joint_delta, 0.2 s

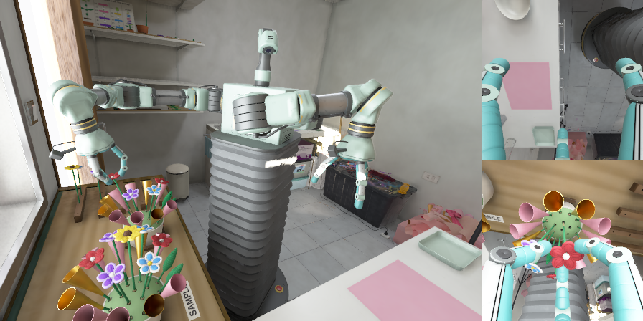R joints 92 33 -88 70 -118 124 -46, 552 -216 273, -24 13 -96, -74 -66 10, 35, tips 0 -25 145, 23 12 146, -22 13 146. L joints 94 -11 72 139 31 123 97, 254 401 325, 0 0 -100, 0 -100 0, 142, tips 0 82 147, 71 -41 147, -71 -41 147. Torso joints 452. Base. Camera 885 423 591, -81 -46 -36, -52 85 8

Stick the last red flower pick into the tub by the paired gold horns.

R480502519509480502504485t500504499i494497498m506497498 B500500500
